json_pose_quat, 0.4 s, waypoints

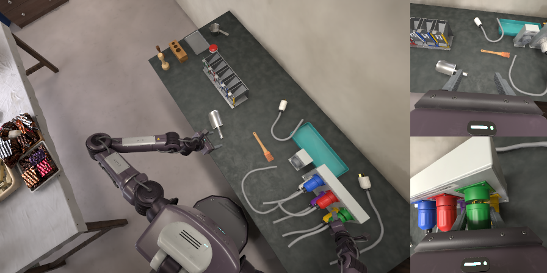R 489 -451 154, 59 18 -79, -31 -85 -42, 49. L 442 244 279, 63 -23 -75, -34 -94 0, 74. Base. Camera 236 -38 1393, 16 29 -94, 61 -78 -13
{"right": {"position": [0.489, -0.451, 0.154], "rotation": [0.163, -0.920, 0.220, -0.279], "gripper": 0.049}, "left": {"position": [0.442, 0.244, 0.279], "rotation": [0.061, 0.920, -0.163, 0.351], "gripper": 0.074}, "base": [0.000, 0.000, 0.000]}

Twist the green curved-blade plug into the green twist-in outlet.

{"right": {"position": [0.507, -0.459, 0.160], "rotation": [0.159, -0.916, 0.222, -0.295], "gripper": 0.039}, "left": {"position": [0.443, 0.243, 0.279], "rotation": [0.063, 0.920, -0.163, 0.351]}, "base": [0.000, 0.000, 0.001]}
